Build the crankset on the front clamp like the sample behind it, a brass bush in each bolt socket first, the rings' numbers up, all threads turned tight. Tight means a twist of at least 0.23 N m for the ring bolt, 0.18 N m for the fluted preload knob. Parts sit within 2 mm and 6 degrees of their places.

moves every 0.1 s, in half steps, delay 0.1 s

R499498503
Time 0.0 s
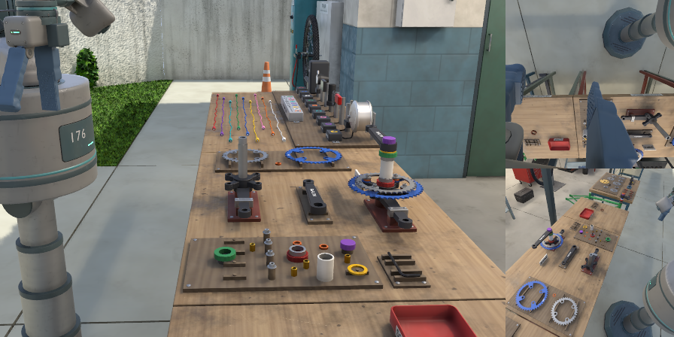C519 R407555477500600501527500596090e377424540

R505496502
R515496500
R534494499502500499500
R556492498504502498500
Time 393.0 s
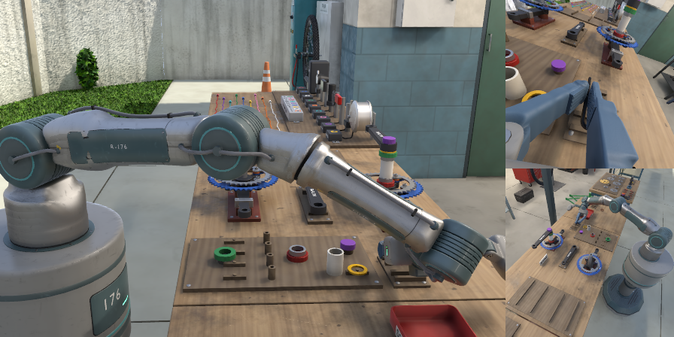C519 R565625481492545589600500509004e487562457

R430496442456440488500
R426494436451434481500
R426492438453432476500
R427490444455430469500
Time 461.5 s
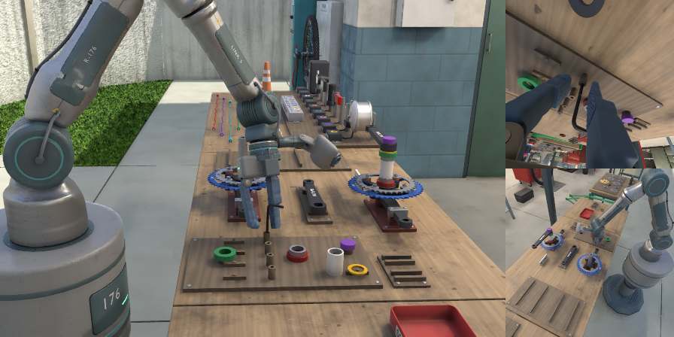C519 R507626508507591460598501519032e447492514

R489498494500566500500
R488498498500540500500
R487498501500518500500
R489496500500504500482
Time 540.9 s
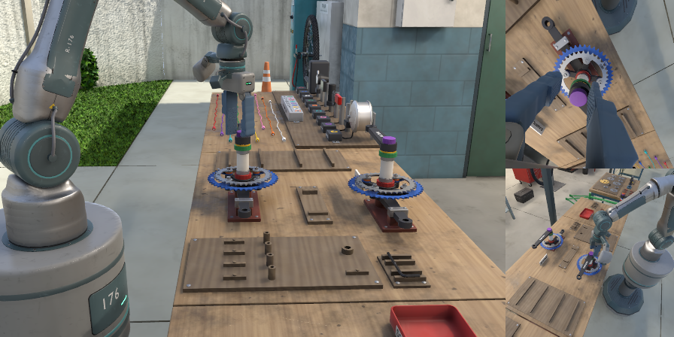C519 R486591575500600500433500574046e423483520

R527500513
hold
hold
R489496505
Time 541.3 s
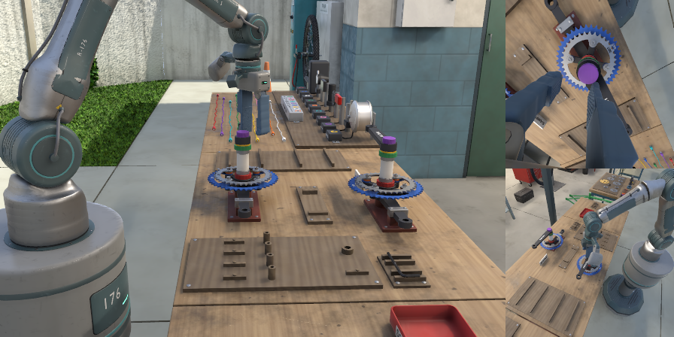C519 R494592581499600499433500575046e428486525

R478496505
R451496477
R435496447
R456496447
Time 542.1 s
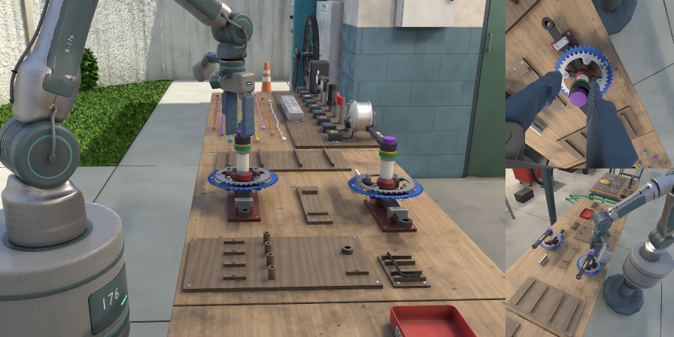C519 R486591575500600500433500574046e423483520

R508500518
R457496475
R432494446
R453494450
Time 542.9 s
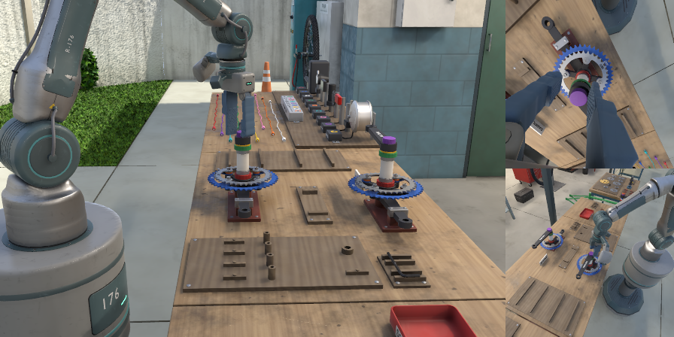C519 R486591575500600500433500574046e423483520

R508500518
R457496475
R432494446
R453494450
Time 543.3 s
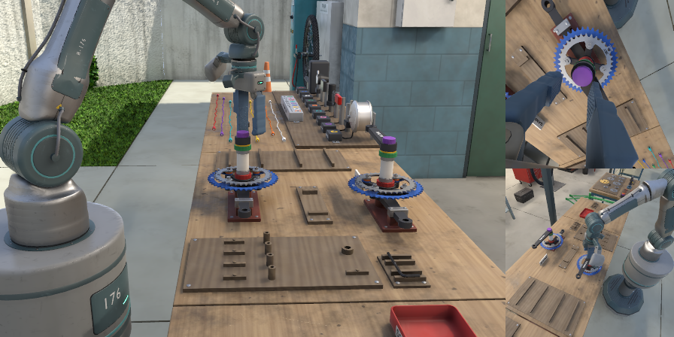C519 R492592581499600499433500574046e425484523

R497496477
R544500523
R564500554
R550500548
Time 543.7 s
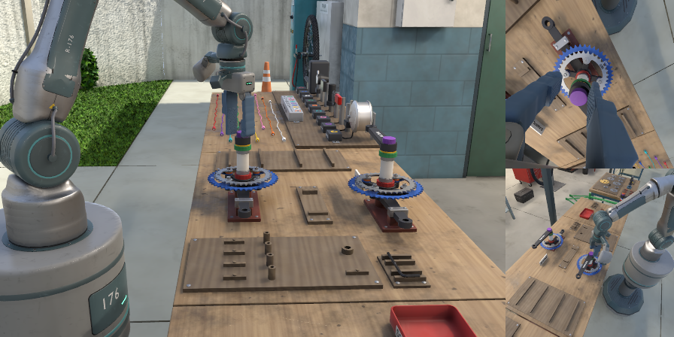C519 R486591575500600500433500574046e423483520

R511500521503500501496
R475498491513500510500
R462496472523500519494
R477498475520500516500
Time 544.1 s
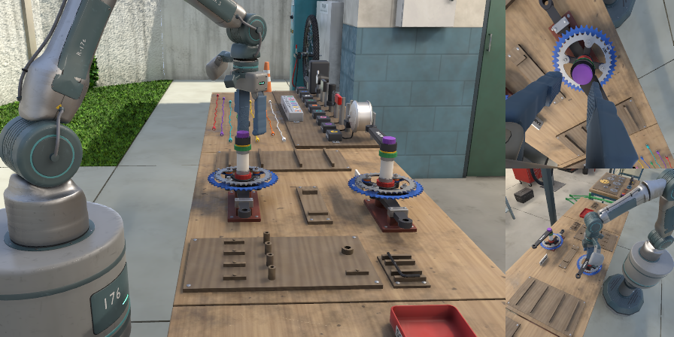C519 R491592581496600503433495574045e427485523

R495498487508500508483
hold
hold
hold
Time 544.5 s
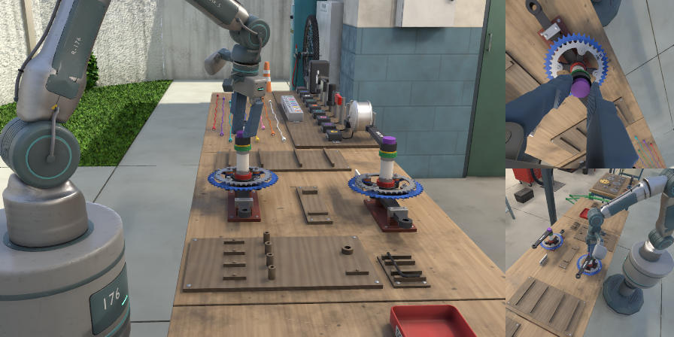C519 R488592577489599511434484573029e427484520

R498498501499504498493
R501498502499520498504
R503498503499538498500
R506498504499546498500
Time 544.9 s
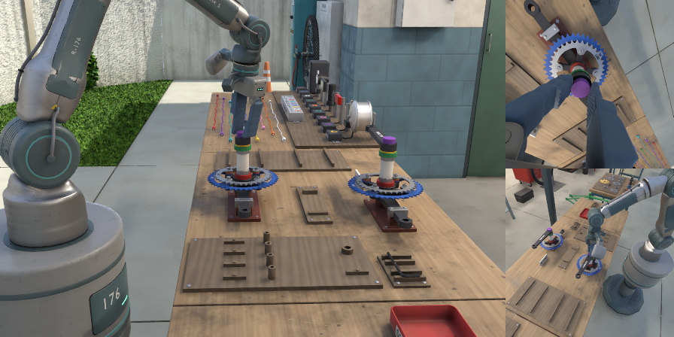C519 R488592577489599512436484575029e427484519

R505498502499548498500
R505498502499548498500
R507498501499546498500
R506498500499546498500
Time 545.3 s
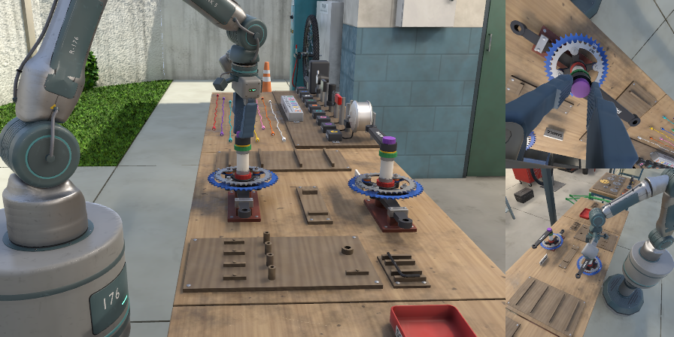C519 R490592578494599514468484594029e426483519

R506498500499544498500
R504498498499528498500
R502498499
hold
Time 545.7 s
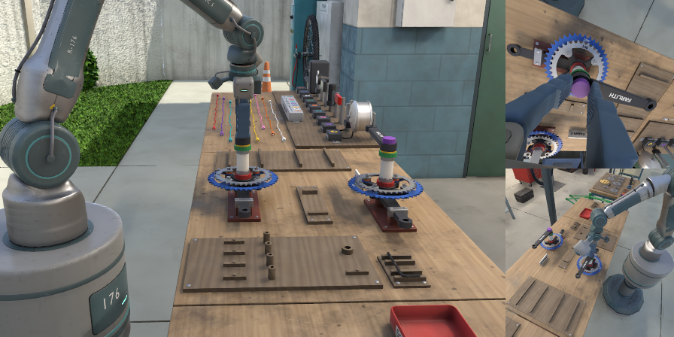C519 R491592578499599515496485599029e424483518

hold
R506498498499536498500
R509498496499572498500
R513498495500588500500
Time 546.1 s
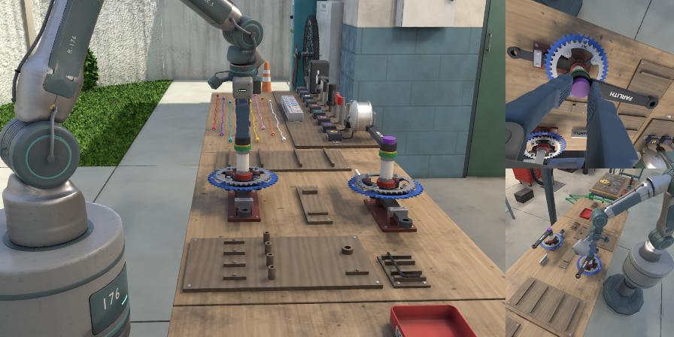C519 R491592578500599515506485599029e424482518

R512498493500588500500
R511498489499588498500
R508498488497588499500
R507498486498590501500
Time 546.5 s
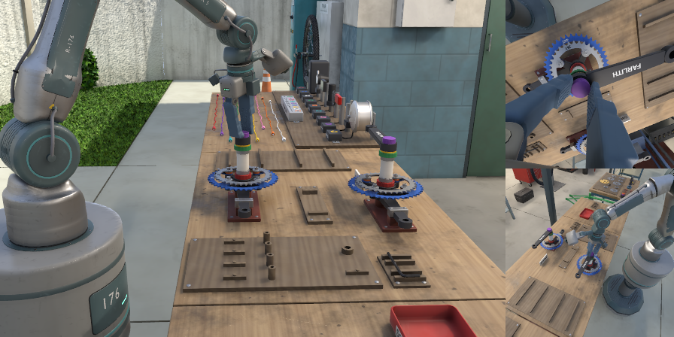C519 R494592577509599512564485575029e422482517

R505498485500586500500
R499498492499556498500
R497498499499522498500
hold
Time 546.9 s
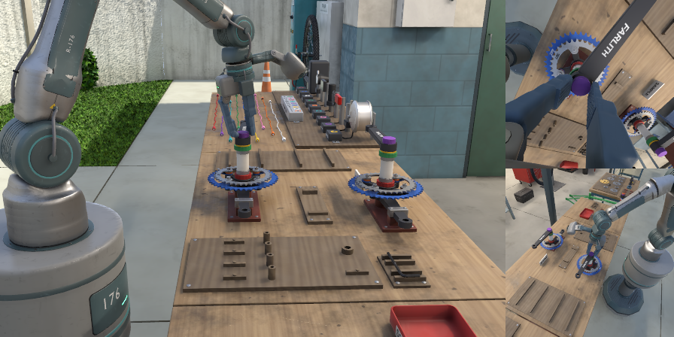C519 R495592575514599505593485533030e421482518

hold
R497498499500500500500
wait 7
R497498499500500500513
hold
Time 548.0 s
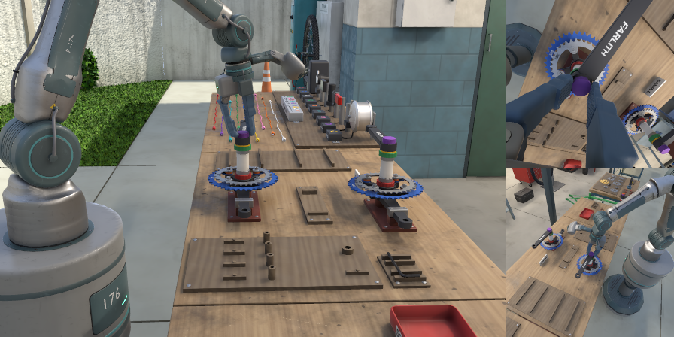C519 R495592575514599504594485529029e421482518

hold
hold
hold
R500496500
R503492501502502499500
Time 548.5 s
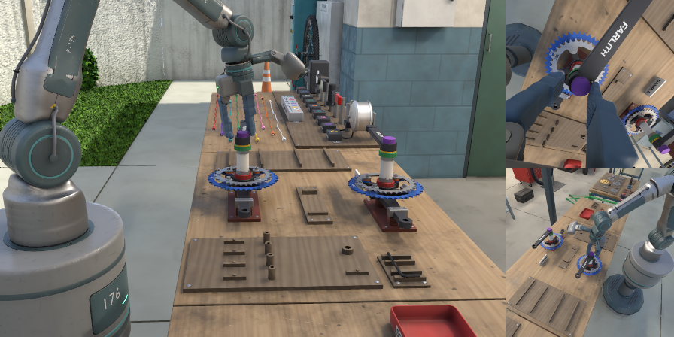C519 R495592575514599504594485529042e421482518

R501474502
R498458501
R497460499
R500476504498500501508
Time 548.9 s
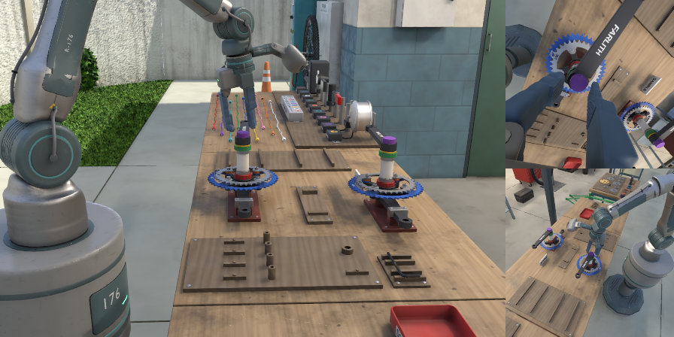C519 R496587575515599505595485528042e420481517

R500492526499504503500
R500504556499510507500
R501512591498518510500
R502516620496522512500
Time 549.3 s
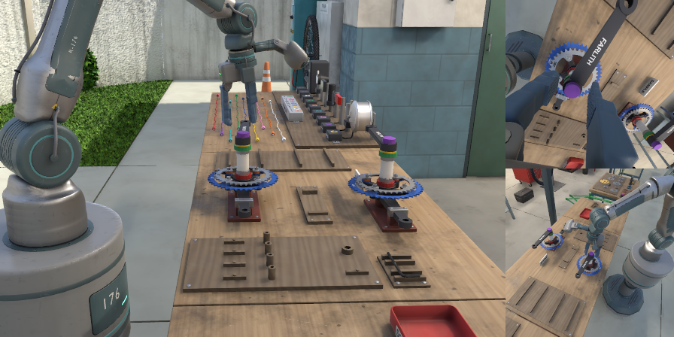C519 R496585581512599503596487525050e423483521

R502518634497524514500
R501516627499522513500
R500512598502518510500
R499508565503512507500
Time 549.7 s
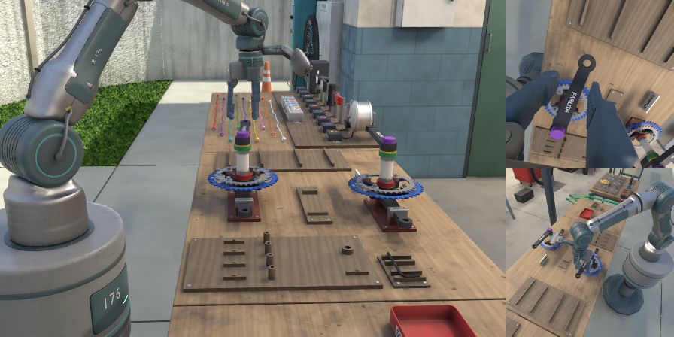C519 R498590611502600499600498508050e434496540

R499510529502506504500
R499514509
R497514499
R497510497502500499500
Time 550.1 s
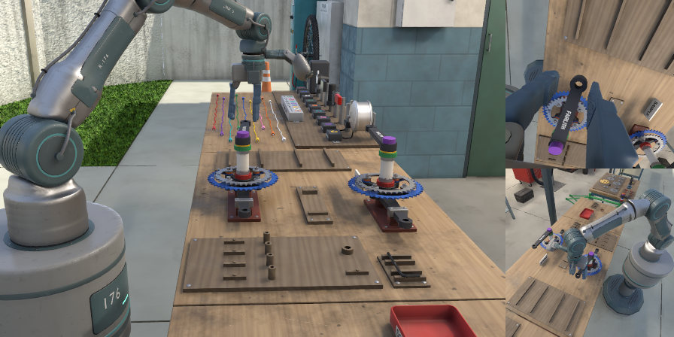C519 R498593617499600499600501503050e438502547

R493504499
R488498498
R486496497
R486496497
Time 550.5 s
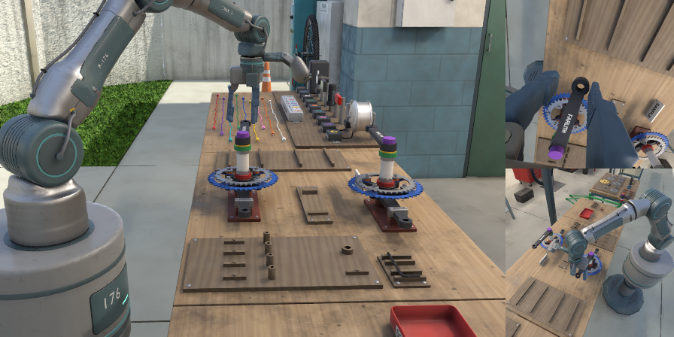C519 R497594617499600500600501503050e438502547

R484498498
R484498498
R488496498
R493496499
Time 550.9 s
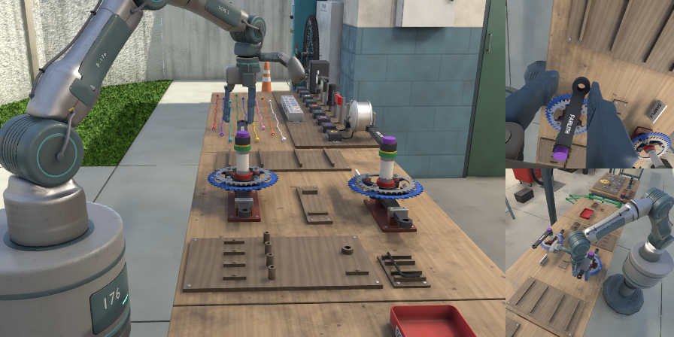C519 R494594617499600500600501503050e436500547

R495496498
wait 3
R499498498
R504494498
R504474498
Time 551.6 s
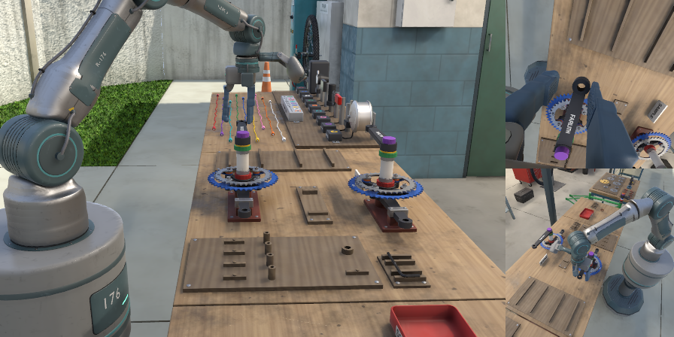C519 R494594617499600500600501503050e436500546

R500456496
R497464473500498496500
R501484445500494494494
R502494406501488491500
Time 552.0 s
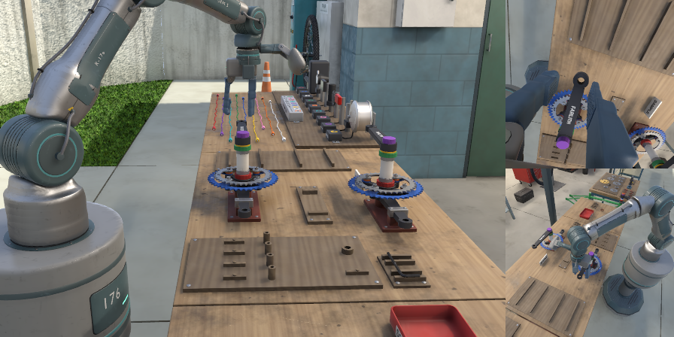C519 R495588615500600500600500504050e435498544

R503494377501486487500
R501490363502484484500
R502490369503484486500
R504494394500488489500
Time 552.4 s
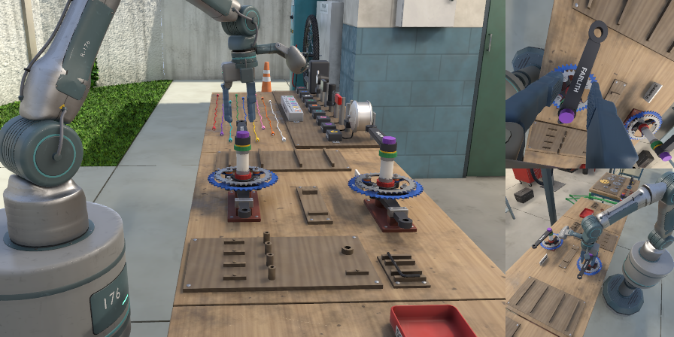C519 R495587592509600502599491513044e427486528

R502498426499492492500
R500508463
R497516488499498498497
R497522499
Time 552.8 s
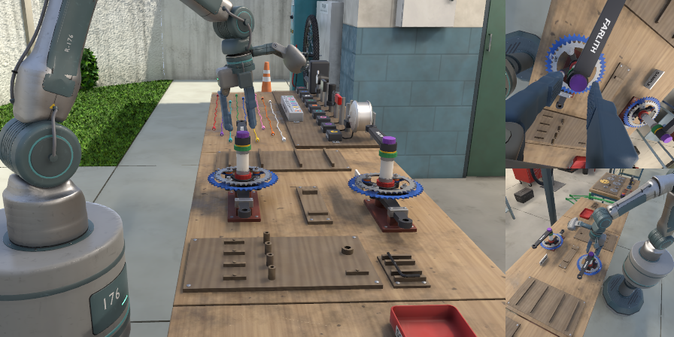C519 R496587575515599503597485520044e421481518

R497518499500500500496
R495510498
R492502497500500500483
hold
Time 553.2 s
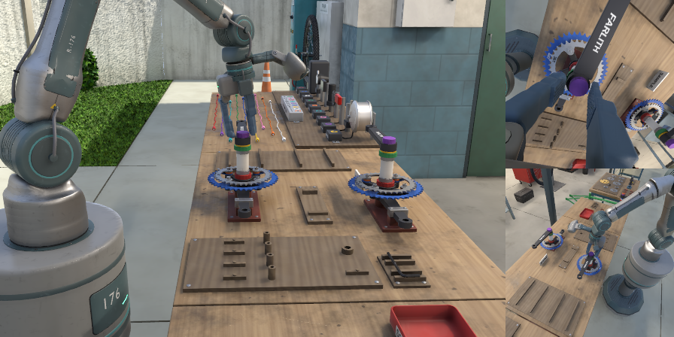C519 R496592575515599503597485520040e422482519

hold
hold
R499494498500502500493
R498494496500514500500
R498494496500526500500
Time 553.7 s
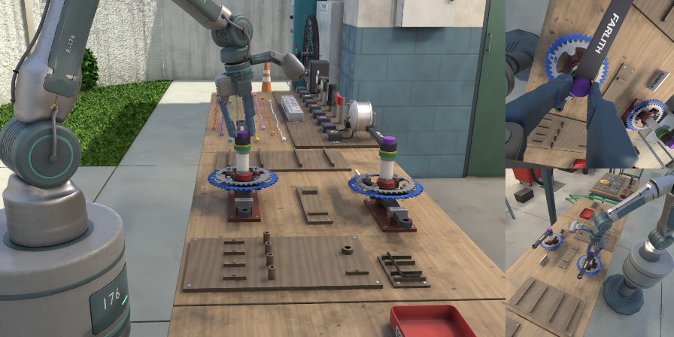C519 R495592575515599503597484520029e421482519

R498496494500532500500
R498496494500532500500
R498496494500534500500
R498496494500534500500
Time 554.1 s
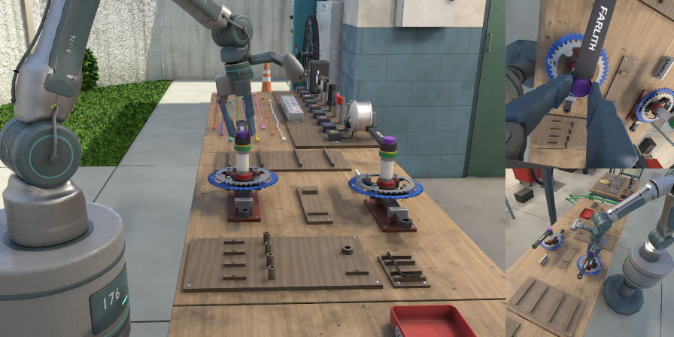C519 R495592574515599500599485502029e422482519

R498496494500534500500
R498496494500532500500
R498496496502520499500
R497496499502508499500
